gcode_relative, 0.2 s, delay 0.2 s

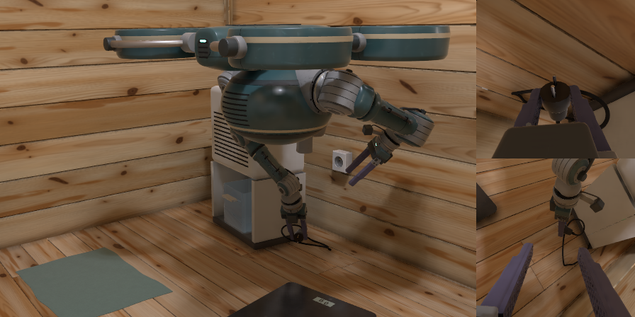R 330 29 330, -31 59 -75, 59 74 34, 56. L 289 216 82, 38 18 -91, -59 81 -9, 34. Camera -902 -1034 782, 58 78 -24, 80 -60 -1

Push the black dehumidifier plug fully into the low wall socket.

T1 G91 G1 X0.5 Y-2.4 Z-3.0 A-0.3 B4.5 C-5.4 S56.0
T2 G91 G1 X3.5 Y-19.0 Z25.7 A-5.6 B-7.4 C11.8 S0.2
